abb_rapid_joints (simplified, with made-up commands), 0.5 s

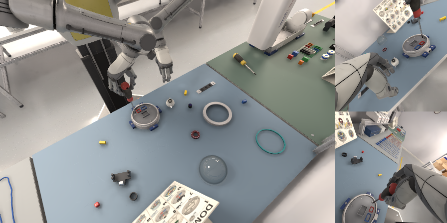R joints 109 27 -105 89 -74 98 -12, 521 -39 214, 0 1 -100, -6 -100 -1, 26, tips 15 28 134, 25 70 135, 7 71 135, -11 65 132. L joints 85 67 -104 142 -148 65 -79, 432 192 93, 0 0 -100, -98 20 0, 42, tips 14 -22 134, 26 -80 135, 7 -80 135, -11 -44 71. Torso joints 780. Base. Camera 1014 -154 705, -50 31 -81, 57 82 -4
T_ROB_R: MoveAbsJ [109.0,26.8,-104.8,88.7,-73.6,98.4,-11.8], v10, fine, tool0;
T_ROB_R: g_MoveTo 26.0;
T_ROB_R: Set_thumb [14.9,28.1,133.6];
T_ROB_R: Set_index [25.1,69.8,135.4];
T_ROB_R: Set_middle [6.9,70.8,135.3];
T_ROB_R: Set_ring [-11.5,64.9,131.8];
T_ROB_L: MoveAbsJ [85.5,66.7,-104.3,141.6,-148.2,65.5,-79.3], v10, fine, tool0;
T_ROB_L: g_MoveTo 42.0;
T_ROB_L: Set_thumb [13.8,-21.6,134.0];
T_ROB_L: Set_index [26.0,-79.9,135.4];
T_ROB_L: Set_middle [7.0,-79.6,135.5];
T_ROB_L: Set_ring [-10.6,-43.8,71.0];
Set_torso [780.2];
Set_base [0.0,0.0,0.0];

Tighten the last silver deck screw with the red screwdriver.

T_ROB_R: MoveAbsJ [113.1,35.2,-102.9,112.4,-103.2,81.3,-49.8], v200, fine, tool0;
T_ROB_R: g_MoveTo 11.0;
T_ROB_R: Set_thumb [7.9,46.0,128.0];
T_ROB_R: Set_index [23.7,58.0,132.0];
T_ROB_R: Set_middle [7.4,65.5,133.8];
T_ROB_L: MoveAbsJ [85.5,66.6,-104.3,141.5,-148.2,65.5,-79.4], v10, fine, tool0;
T_ROB_L: g_MoveTo 41.8;
T_ROB_L: Set_thumb [14.0,-21.6,134.1];
T_ROB_L: Set_index [26.0,-79.4,135.3];
T_ROB_L: Set_middle [7.0,-79.1,135.4];
T_ROB_L: Set_ring [-10.7,-43.8,71.1];
